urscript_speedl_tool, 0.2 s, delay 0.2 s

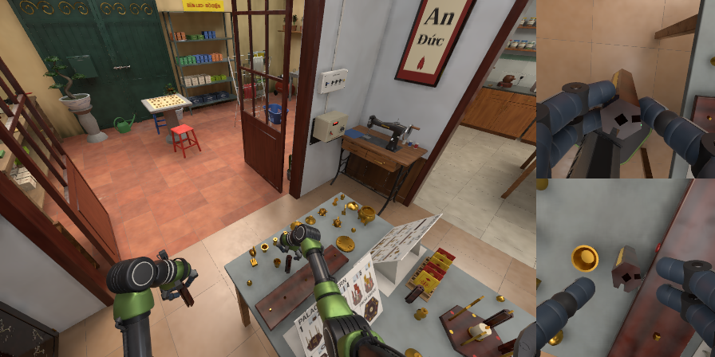R 102 878 556, 7 98 16, 91 0 -42, 46, tips 0 -32 145, 12 31 146, -12 31 147. L -275 685 312, -10 98 14, 80 0 60, 17, tips 0 16 146, 12 -16 146, -12 -20 146. Base. Head -6 38. Camera 1841, 0 62 79, 100 0 0

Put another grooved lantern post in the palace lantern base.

speedl(in_tool([-0.016, -0.002, 0.079, 0.00, 0.00, 0.00]), a=5) # right
rq_move(181) # right
set_thumb([0.000, 0.000, 0.000]) # right
set_index([0.000, 0.000, 0.000]) # right
set_middle([0.000, 0.000, 0.000]) # right
speedl(in_tool([0.000, 0.000, 0.000, 0.00, 0.00, 0.00]), a=5) # left
rq_move(250) # left
set_thumb([0.000, 0.000, 0.000]) # left
set_index([0.000, 0.000, 0.000]) # left
set_middle([0.000, 0.000, 0.000]) # left
set_base([0.000, 0.000, 0.00])
set_head([0.00, 0.00])
